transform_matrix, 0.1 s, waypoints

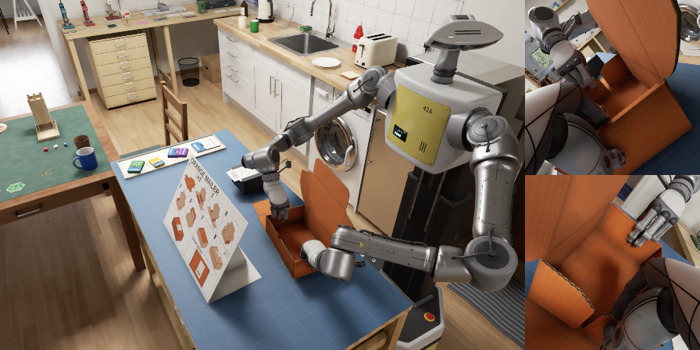R 561 -131 48, 5 -1 -100, 11 99 0, 0, tips 18 41 122, 20 58 123, 7 49 67, -11 46 60. L 575 106 47, 0 -25 -97, 14 96 -24, 3, tips 18 -44 132, 25 -64 135, 6 -63 135, -11 -47 61. Base. Camera 1076 748 992, -37 -72 -59, -89 46 -1
right matrix: -0.992 0.113 0.051 0.561 0.113 0.994 -0.010 -0.131 -0.052 -0.004 -0.999 0.048; gripper: 0.000; thumb: 0.018 0.041 0.122; index: 0.020 0.058 0.123; middle: 0.007 0.049 0.067; ring: -0.011 0.046 0.060
left matrix: -0.991 0.136 0.001 0.575 0.131 0.961 -0.245 0.106 -0.034 -0.243 -0.969 0.047; gripper: 0.003; thumb: 0.018 -0.044 0.132; index: 0.025 -0.064 0.135; middle: 0.006 -0.063 0.135; ring: -0.011 -0.047 0.061
base: 0.000 0.000 0.000

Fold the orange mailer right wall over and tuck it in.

right matrix: -0.993 0.111 0.043 0.561 0.111 0.994 -0.002 -0.133 -0.043 0.003 -0.999 0.048; thumb: 0.018 0.042 0.122; ring: -0.011 0.046 0.061
left matrix: -0.992 0.121 -0.029 0.573 0.124 0.963 -0.237 0.106 -0.001 -0.239 -0.971 0.035; gripper: 0.000; thumb: 0.022 -0.079 0.113; index: 0.022 -0.045 0.127; middle: 0.005 -0.046 0.125; ring: -0.011 -0.046 0.061
base: 0.000 0.001 0.001
